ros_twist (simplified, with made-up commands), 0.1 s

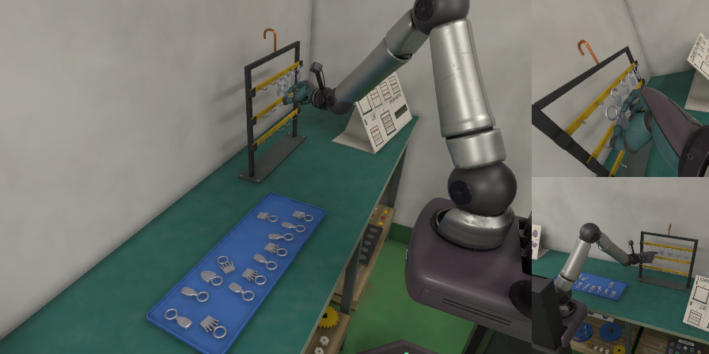R 633 -326 1074, 92 7 -40, 14 -98 16, 17, tips 17 25 107, 18 68 107, 6 45 62, -10 43 56, -22 42 51. Base. Camera 148 719 1496, 40 -74 -54, -89 -46 -1

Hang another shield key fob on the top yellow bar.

twist: {linear: {x: 0.059, y: -0.022, z: 0.011}, angular: {x: 0.23, y: -0.11, z: -0.20}}
gripper: {position: 0.002}
thumb: {thumb_x: 0.000, thumb_y: 0.000, thumb_z: 0.000}
index: {index_x: 0.000, index_y: 0.000, index_z: 0.000}
middle: {middle_x: 0.000, middle_y: 0.000, middle_z: 0.000}
ring: {ring_x: 0.000, ring_y: 0.000, ring_z: 0.000}
little: {little_x: 0.000, little_y: 0.000, little_z: 0.000}
cmd_vel: {linear: {x: 0.000, y: 0.000}, angular: {z: 0.00}}
